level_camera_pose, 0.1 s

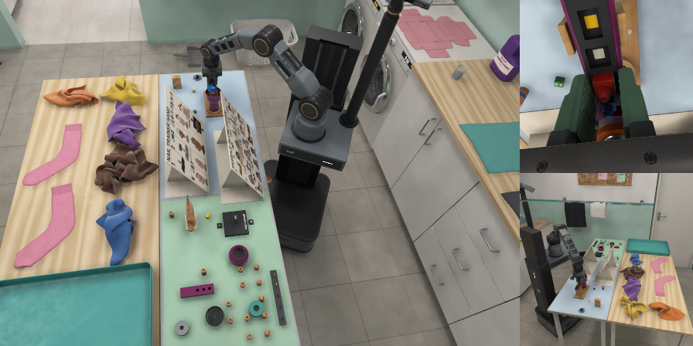R -151 1207 1365, -1 100 0, 99 0 17, 24. Base. Camera 1347, 6 83 56, 100 -7 0
R462802591499600500599500517024 B500500500

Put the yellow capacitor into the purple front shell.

R462800591499600501599500517030
